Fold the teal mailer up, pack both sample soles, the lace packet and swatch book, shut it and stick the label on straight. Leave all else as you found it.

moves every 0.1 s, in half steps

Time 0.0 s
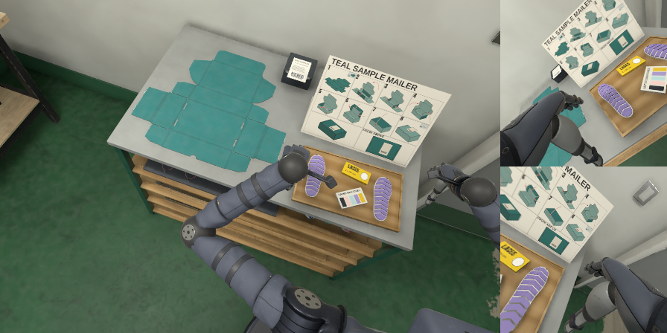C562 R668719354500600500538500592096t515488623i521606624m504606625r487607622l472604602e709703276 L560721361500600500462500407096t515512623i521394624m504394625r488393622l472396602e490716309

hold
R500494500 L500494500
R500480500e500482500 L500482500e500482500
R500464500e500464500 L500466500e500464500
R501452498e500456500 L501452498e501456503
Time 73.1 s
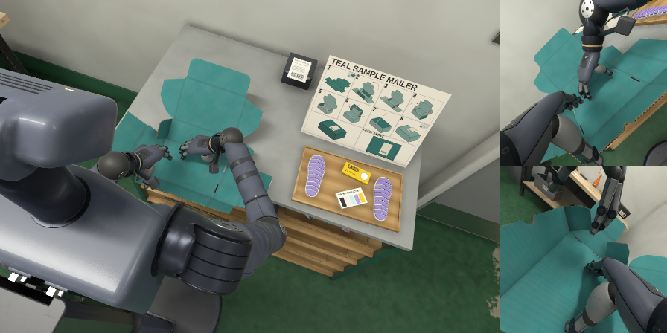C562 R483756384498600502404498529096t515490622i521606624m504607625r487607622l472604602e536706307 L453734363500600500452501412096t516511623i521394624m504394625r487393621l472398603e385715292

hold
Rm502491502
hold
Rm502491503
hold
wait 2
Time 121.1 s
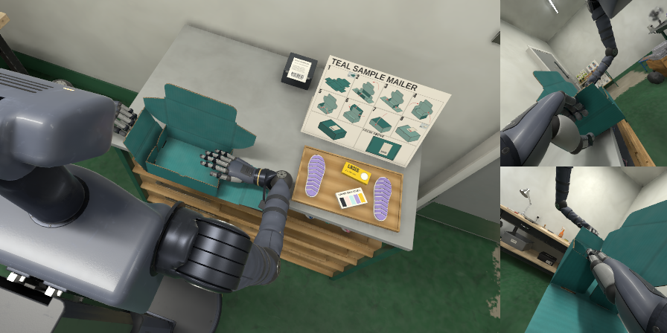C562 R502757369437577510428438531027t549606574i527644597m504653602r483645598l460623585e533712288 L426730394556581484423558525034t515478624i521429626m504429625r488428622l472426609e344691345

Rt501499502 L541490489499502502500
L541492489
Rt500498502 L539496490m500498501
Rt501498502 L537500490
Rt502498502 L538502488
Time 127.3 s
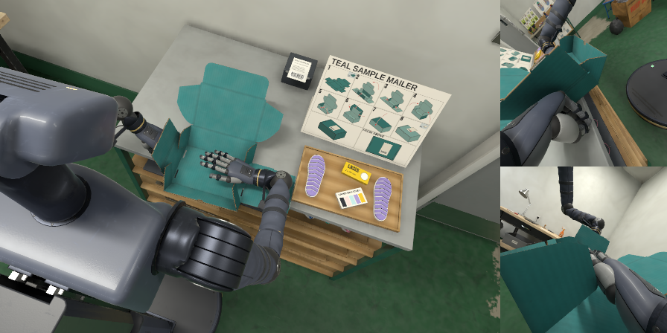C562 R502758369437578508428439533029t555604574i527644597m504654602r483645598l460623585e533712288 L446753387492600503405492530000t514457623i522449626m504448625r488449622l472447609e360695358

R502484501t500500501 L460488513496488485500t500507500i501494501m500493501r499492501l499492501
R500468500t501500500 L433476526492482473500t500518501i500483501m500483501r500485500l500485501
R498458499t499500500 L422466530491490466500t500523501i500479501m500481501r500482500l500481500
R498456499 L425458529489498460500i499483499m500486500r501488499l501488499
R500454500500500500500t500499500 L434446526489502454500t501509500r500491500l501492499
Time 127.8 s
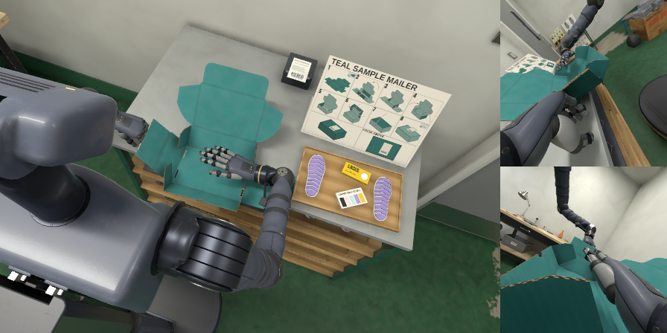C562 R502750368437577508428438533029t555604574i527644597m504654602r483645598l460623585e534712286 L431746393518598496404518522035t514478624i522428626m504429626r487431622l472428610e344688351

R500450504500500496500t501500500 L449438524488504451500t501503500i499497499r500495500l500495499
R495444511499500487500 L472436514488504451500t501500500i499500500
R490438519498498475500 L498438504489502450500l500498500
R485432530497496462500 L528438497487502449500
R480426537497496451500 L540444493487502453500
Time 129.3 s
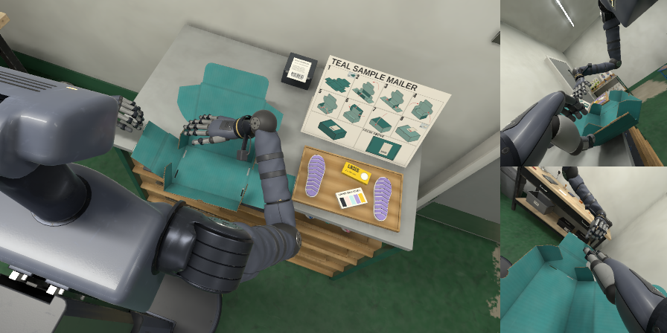C562 R497721381487599505406486532029t555604574i527644597m504654602r483645598l460623585e545703302 L431723395569570483432571517039t515480624i521426626m504426626r487426622l472423609e345693344

hold
L500500500
hold
hold
Rt506496502i499497503m500499501
Rt521475515i497488512m500491508r500497503l500499501
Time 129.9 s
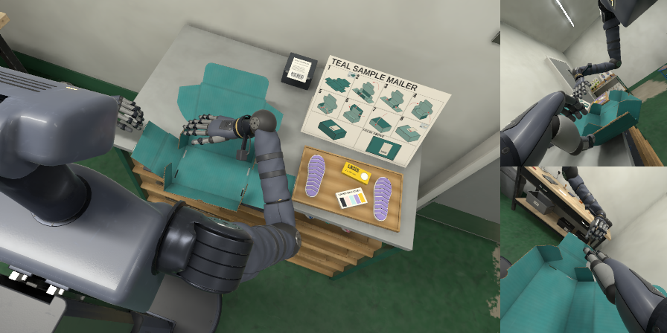C562 R497721381487599505406486532030t556603575i527643597m504653602r483645598l460623585e545703302 L431723395569571483432571517039t515480624i521426626m504426626r487426622l472423609e345693344

Rt519446533i496477520m500480516r502486512l502497505
Rt492421544i496470521m500468518r503480516l506493509
Rt447411535i497478514m500468514r504472517l510486514
Rt443436516i498485507m500478507l509485512
Rt464465501i499493503m500486503r502484507
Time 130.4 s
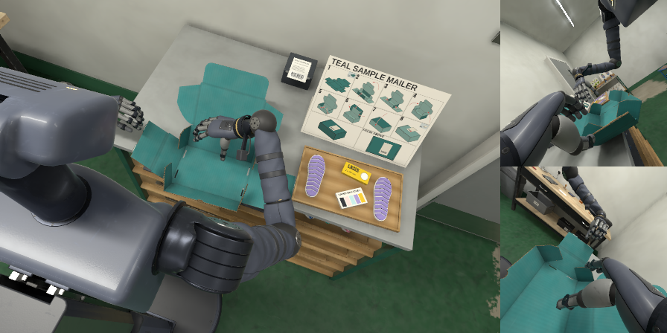C562 R497721381487599505406486531089t542510626i522611622m504616624r486618617l468612597e545703302 L431723395569571483432571517039t515480624i521426626m504426626r487426622l472423609e345693344

Rt489486497l502496503
Rt494495498l501498502
hold
Rl501500500
hold
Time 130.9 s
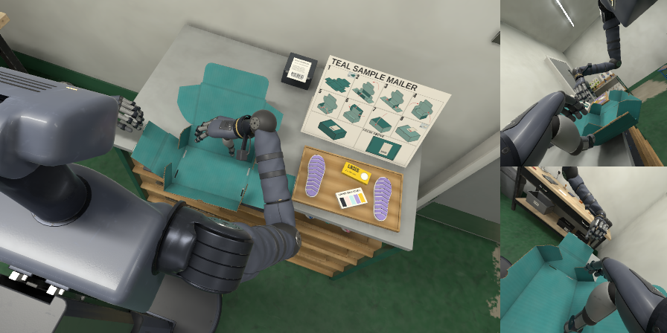C562 R497721381487599505406486532096t515488623i521606624m504606625r488607622l472604602e545703302 L431723395569571483432571517039t515480624i521426626m504426626r487426622l472423609e345693344

Rt499500500
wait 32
L502504501
L509524499499500493500e514512502
L515544496497500488500
L519544495498500490500
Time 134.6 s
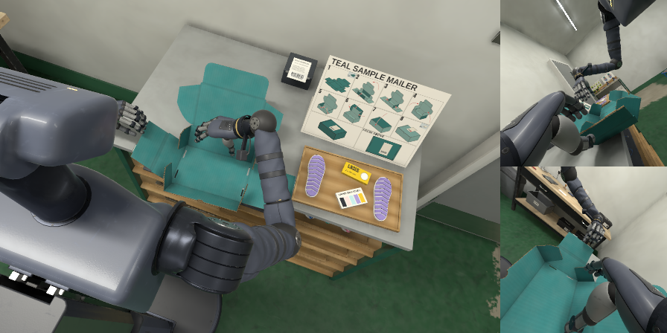C562 R497721381487599505406486532096t515488623i521606624m504606625r488607622l472604602e545703302 L434730395573566482436575516039t515480624i521426626m504426626r487426622l472423609e348696344

L521536496498500495500
L522530494
L522526494
L522518494
L522512494
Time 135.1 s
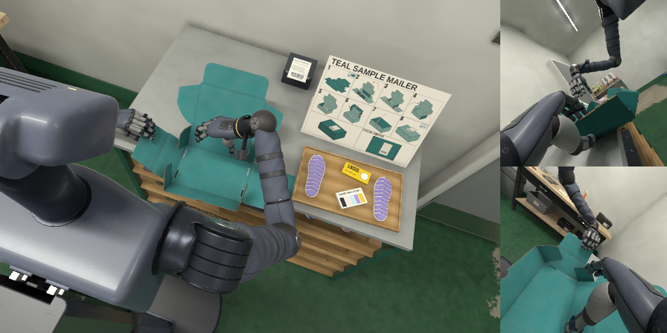C562 R497721381487599505406486532096t515488623i521606624m504606625r488607622l472604602e545703302 L440736393574565482437576516039t515480624i521426626m504426626r487426622l472423609e355700344

hold
hold
L500500500
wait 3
R501500498
hold
R501498498
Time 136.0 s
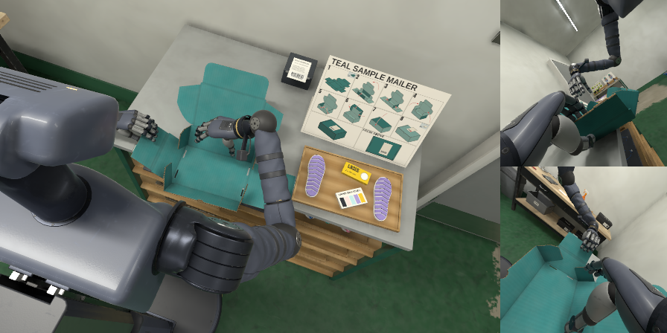C562 R497721380487599505406486532096t515488623i521606624m504606625r488607622l472604602e545703302 L441737393574565482437576516039t515480624i521426626m504426626r487426622l472423609e356701344

hold
hold
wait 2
Lt500497500i500504500m500504500r500504500l500503500
Lt500495500i500506500m500505500r500505500l500505500
Li500506500m500506500r500505500l500505500
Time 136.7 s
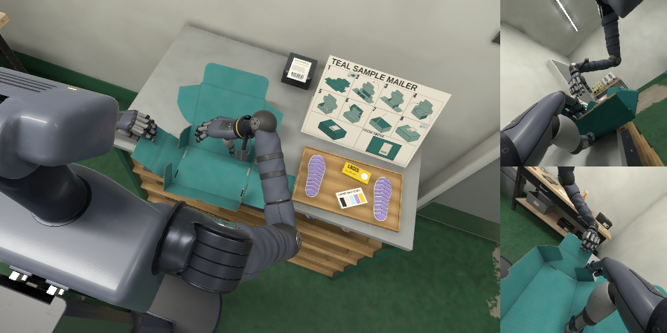C562 R498721380487599505406486532096t515488623i521606624m504606625r488607622l472604602e545703302 L441737393574565482437576516033t515478624i521429626m504430626r487429622l472426609e356701344

Lt500496500i500506500m500506500r500506500l500505500
Lt500497500i500506500m500506500r500505500l500505500
Lt500497501i500506500m500506500r500506500l500505500
Lt500496500i500507499m500506499r500506500l500505500
Lt500495500i500507500m500506500r500506500l500505500
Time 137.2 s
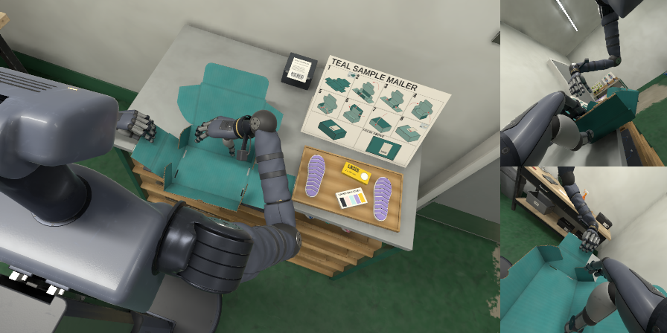C562 R498721380487599505406486532096t515488623i521606624m504606625r488607622l472604602e545703302 L441737393574565482437576516016t515472625i521440625m504440625r487439622l472435609e356701344

Lt500494500i500506500m500505500r500506500l500505500
Lt500495500i500505500m500505500r500506500l500505500
Lt500495500i500506500m500506500r500506500l500506500
Lt500495500i500505500m500505500r500506500l500506500
Lt500495500m500504500l500506500
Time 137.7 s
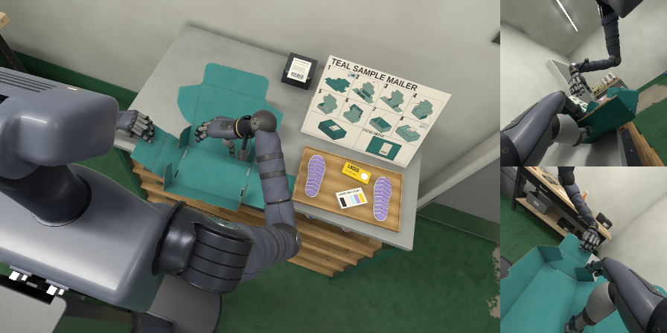C562 R498721380487599505406486532096t515488623i521606624m504606625r488607622l472604602e545703302 L441737393574565482437576516001t515464625i521448626m504448626r487448622l472444609e356701344

hold
Lt501484494i499510496m501504497r500505499l501507500
Lt504469485i498519492m501508495r501505498
Lt506457473i497525486m501512492r502507496
Lt506458474m501512493r502508496l501503499
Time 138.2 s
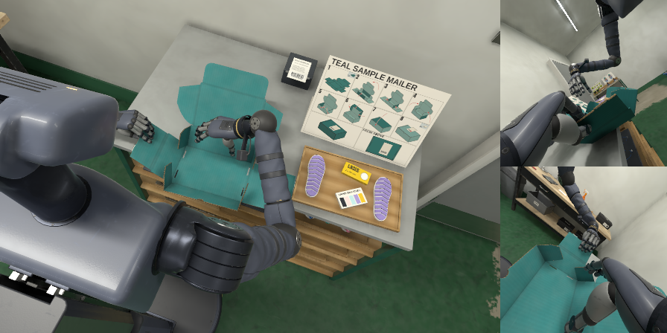C562 R498721380487599505406486532096t515488623i521606624m504606625r488607622l472604602e545703302 L441737393574565482437576516000t516461624i521450626m505450624r488450622l472450610e356701344

Li497526486r501506497
L500500500500500500500m499512494
hold
hold
hold
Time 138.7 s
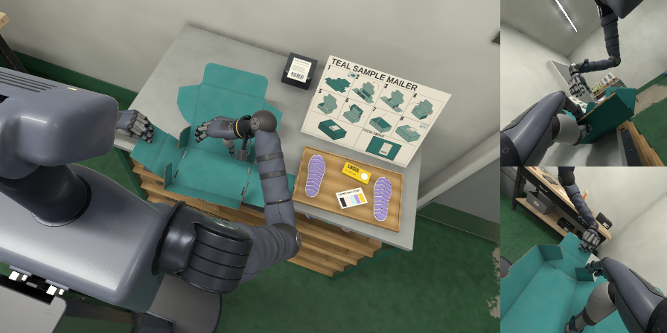C562 R497721380487599505406486532096t515488623i521606624m504606625r488607622l472604602e545703302 L441737393574565482437576516000t516461624i521450626m508450625r488451622l472451609e356701344

L483500510500502500500m497513493l501501499
L465500520500504500500
L459500526501504498500
L459502524499504497500m501511494
L459502524498504499500
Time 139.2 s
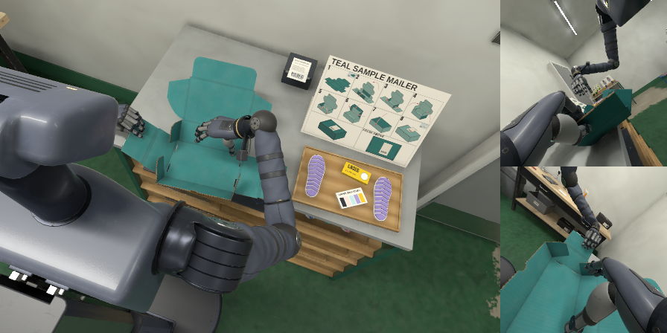C562 R497721380487599505406486532096t515488623i521606624m504606625r488607622l472604602e545703302 L431737398574564479439577518000t516461624i521449626m506450625r488452621l473452608e356699348

L462502523500504500500e500484526
L462502523500504500500
L462500523501504503500m498512493
L479498513506504518500
L497496503511502535500
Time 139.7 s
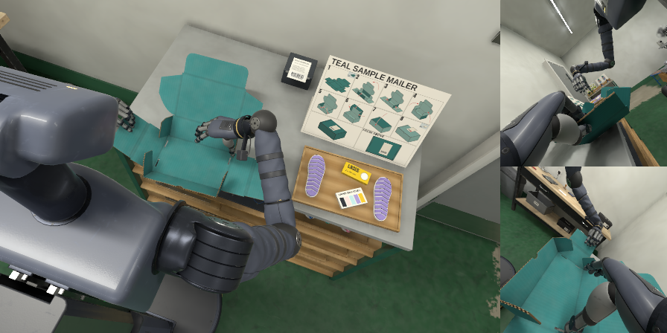C562 R498721380487599505406486532096t515488623i521606624m504606625r488607622l472604602e545703302 L423737403570568477436574522000t516461624i521449626m503451625r488452621l473452608e355695353

L505496498513500540500m502510495
L506496496513498540500
L506496496513498540500
L505496498513500540500m500512494r500503498
L507498499513500540500
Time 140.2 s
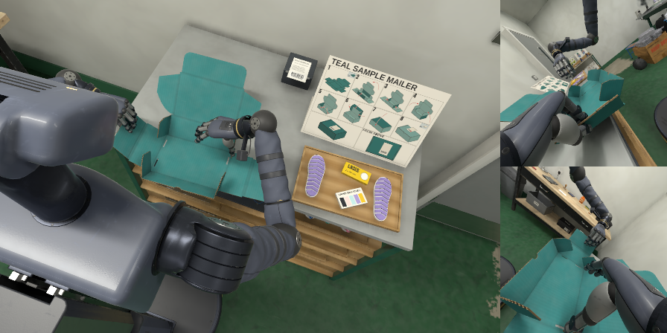C562 R498721380487599505406486532096t515488623i521606624m504606625r488607622l472604602e545703302 L424737403536593488412537530000t516462624i521450626m503450625r487452621l473452608e346688354

L510498498515500541500
L510498496515500541500m502510495r501503499
L512500497513498540500e501474529
L515502496512498542500e511480531
L515502496514500543500
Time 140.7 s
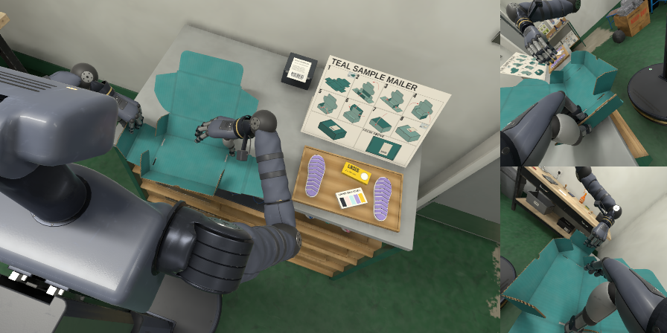C562 R498721380487599505406486531096t515488623i521606624m504606625r488607622l472604602e545703302 L426737402497600501405497532000t516462624i521450626m502451625r488452621l473452608e346681360

L518504494515500546500
L520506493516500548500
L525508491518500549500
L525510491516500548500
L520508493514500539500
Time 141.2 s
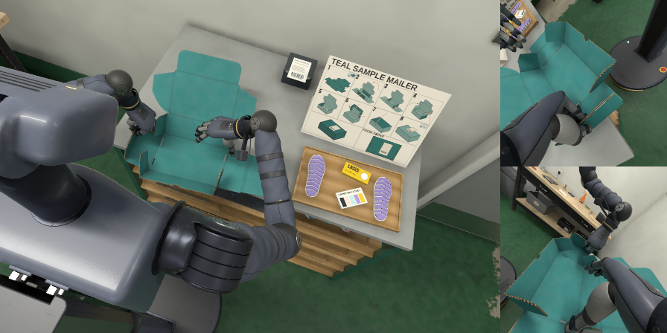C562 R498721380487599505406486532096t515488623i521606624m504606625r488607622l472604602e545703302 L430739401455588515416453528000t516462624i521450626m502451625r488452621l473452608e360683370

L515506496511500526500
L505502498504500506500t505458475m503510494
L496498500497502488500
L486496503490502472500
L483496504487500460500
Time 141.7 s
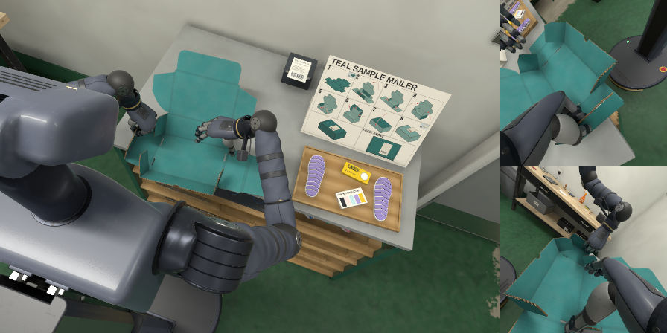C562 R498721380487599505406486531096t515488623i521606624m504606625r488607622l472604602e545703302 L430739401462592513413460530000t516462624i521450626m502451625r488452621l473452608e360683370

R500500500 L482494506484500452500
L482494506483500449500
L484494506484500450500
L486496507485500452500m503511493r500502499
L486496507487500455500
